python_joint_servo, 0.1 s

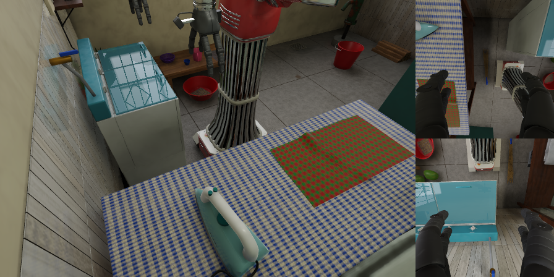R joints 106 10 -89 71 103 -98 -28, 544 1 317, 0 0 -100, 0 100 0, 126, tips 18 -74 147, 18 74 147, -18 74 147, -18 -74 147. L joints 136 69 -124 95 -74 98 -68, 452 470 317, 0 0 -100, 0 -100 0, 126, tips 18 74 147, 18 -74 147, -18 -74 147, -18 74 147. Torso joints 540. Camera 725 1074 670, -28 -61 -74, -90 43 -1
right.servo_j([1.849, 0.166, -1.547, 1.232, 1.792, -1.717, -0.485])
right.gripper.move(0.126)
right.move_thumb(0.018, -0.074, 0.147)
right.move_index(0.018, 0.074, 0.147)
right.move_middle(-0.018, 0.074, 0.147)
right.move_ring(-0.018, -0.074, 0.147)
left.servo_j([2.381, 1.210, -2.166, 1.660, -1.300, 1.706, -1.182])
left.gripper.move(0.126)
left.move_thumb(0.018, 0.074, 0.147)
left.move_index(0.018, -0.074, 0.147)
left.move_middle(-0.018, -0.074, 0.147)
left.move_ring(-0.018, 0.074, 0.147)
torso.move(0.540)

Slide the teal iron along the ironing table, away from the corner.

right.servo_j([1.848, 0.164, -1.547, 1.230, 1.792, -1.717, -0.485])
left.servo_j([2.380, 1.210, -2.166, 1.658, -1.300, 1.706, -1.184])
